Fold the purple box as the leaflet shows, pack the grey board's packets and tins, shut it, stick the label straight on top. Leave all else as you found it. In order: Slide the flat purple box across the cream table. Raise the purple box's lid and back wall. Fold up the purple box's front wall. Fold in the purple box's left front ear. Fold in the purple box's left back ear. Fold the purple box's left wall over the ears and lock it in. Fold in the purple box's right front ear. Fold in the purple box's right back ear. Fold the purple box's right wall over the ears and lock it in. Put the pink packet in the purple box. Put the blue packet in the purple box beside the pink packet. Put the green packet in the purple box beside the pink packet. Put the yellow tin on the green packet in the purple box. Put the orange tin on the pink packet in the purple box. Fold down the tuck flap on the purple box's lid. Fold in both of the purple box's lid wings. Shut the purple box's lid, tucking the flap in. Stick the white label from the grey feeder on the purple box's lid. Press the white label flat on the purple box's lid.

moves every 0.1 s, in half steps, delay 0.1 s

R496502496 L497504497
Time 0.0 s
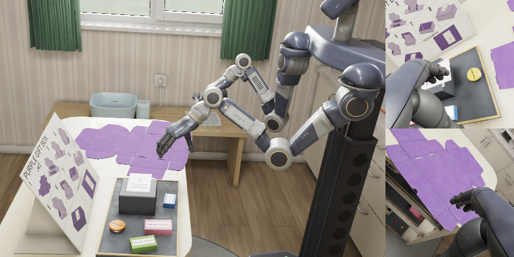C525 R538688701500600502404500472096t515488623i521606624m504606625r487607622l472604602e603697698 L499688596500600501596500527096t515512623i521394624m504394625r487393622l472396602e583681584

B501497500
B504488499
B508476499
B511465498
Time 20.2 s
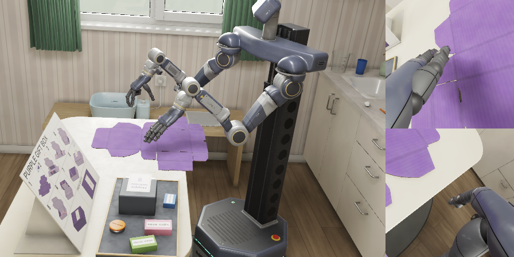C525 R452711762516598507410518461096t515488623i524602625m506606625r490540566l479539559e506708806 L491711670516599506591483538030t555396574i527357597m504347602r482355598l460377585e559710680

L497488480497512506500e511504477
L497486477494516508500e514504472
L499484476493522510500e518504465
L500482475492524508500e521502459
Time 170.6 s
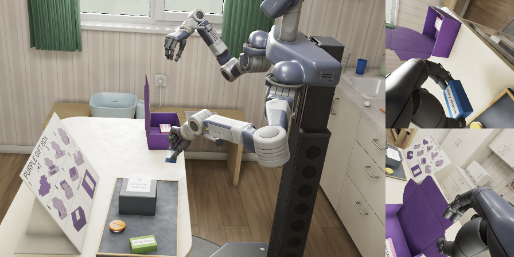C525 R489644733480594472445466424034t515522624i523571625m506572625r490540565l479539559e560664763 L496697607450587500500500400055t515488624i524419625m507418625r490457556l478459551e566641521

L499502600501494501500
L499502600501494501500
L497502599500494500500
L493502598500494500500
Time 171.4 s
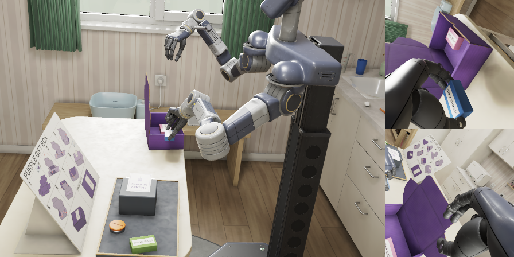C525 R489644734480594472445466424034t515522624i523571625m506572625r490540565l479539559e560664763 L491698655451587496508499400055t515488624i524419625m507418625r490457556l478459551e527655551

L467502592501496501500e453496595
L467502592501496501500e460494596
L469502593501496501500e467490598
L469500593501496501500e475486599
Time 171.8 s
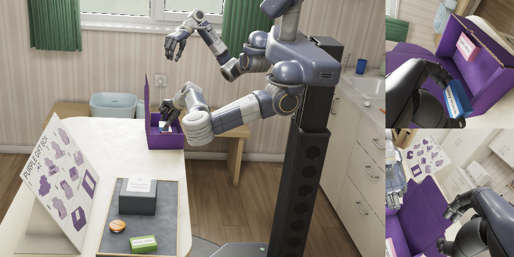C525 R489644734480594472445466424034t515522624i523571625m506572625r490540565l479539559e560664763 L485699674451587494511500401055t515488624i524419625m507418625r490457556l478459551e517655573

L467500592501496501500e483484599
L467502592501496501500e490482600
L467512589501496501500
L470524581501496501500
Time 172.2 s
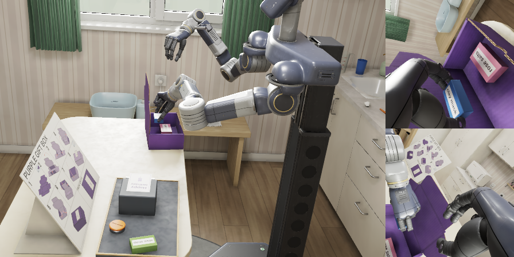C525 R489644734480594472445466424034t515522624i523571625m506572625r490540565l479539559e560664763 L477699698451587492515499401055t515488624i524419625m507418625r490457556l478459551e513653595

L479554555
L489580528
L494580506
L497566497e510520510
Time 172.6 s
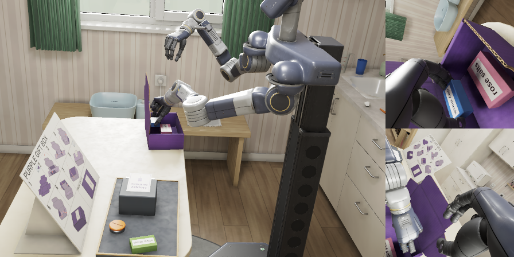C525 R489644734480594472445466424034t515522624i523571625m506572625r490540565l479539559e560664763 L473713709452587491517499401055t515488624i524419625m507418625r490457556l478459551e517657611

L497548494
L501532496
L503518497
L501510499
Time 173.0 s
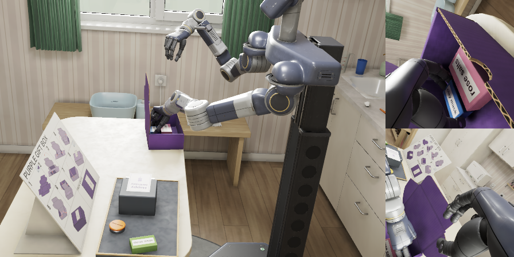C525 R489644734480594472445466424034t515522624i523571625m506572625r490540565l479539559e560664763 L473722708451587492516500401055t515488624i524419625m507418625r490457556l478459551e519661612

L500506497
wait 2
Lt501486499i500507500m499506500
Lt500495500i500502500m500502500
Lt500501500i500499500m500499500
Lt500502500i500498500m500498500
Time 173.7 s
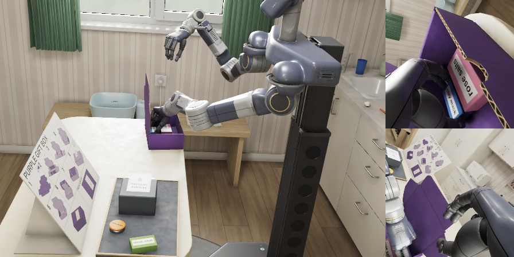C525 R489644734480594472445466424034t515522624i523571625m506572625r490540565l479539559e560664763 L473722709451587492516500401055t514489624i524419625m506418625r490457556l478459551e519662613

Lt500503500i500497500m500497500
Lt500504500i500496500m500496500
Li500495500r500500503l500500503
Lt501502500i500495500r500501504l500501503
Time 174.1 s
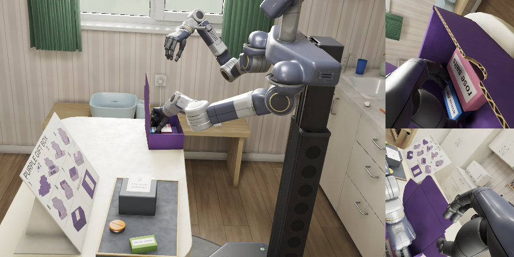C525 R489644734480594472445465424034t515522624i523571625m506572625r490540565l479539559e560664763 L473723708451587492516500401062t514493624i524416625m506415625r490457556l478459551e519662612

L503500500t501500500i500496500r500502507l501502506
L503494500l500501504
L501482499r500500503l500500503
L503462497i500501500r500500502l500500502
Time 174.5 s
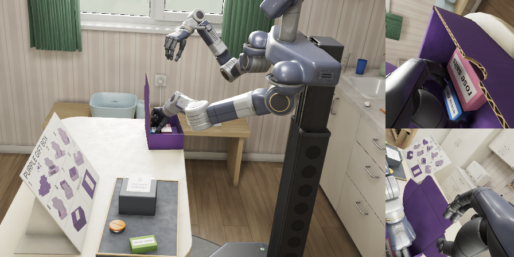C525 R489644734480594472445466424034t515522624i523571625m506572625r490540565l479539559e560664763 L473722708451587492516500401067t515494624i523411625m506413625r490459563l478460557e519662612

L503444497r500500502
L501426499i500502500e483458494
L501418493t500504500i500497500m500496500r500500501l501500501e482454490
L506428463e480466460
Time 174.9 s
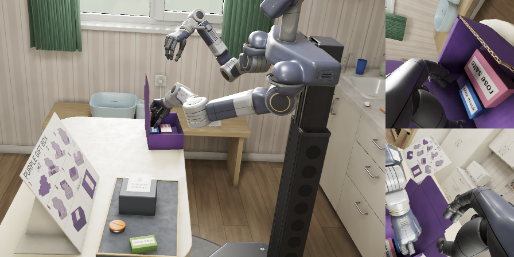C525 R489644734480594472445465424034t515522624i523571625m506572625r490540565l479539559e560664763 L473710708451587492516500401066t515494624i523412625m506413625r490459565l478460559e516656611

L510446431500498500500e482480431
L513466408e487490411
L514482395500498497500l500501500e496496402
L514490393e504498400
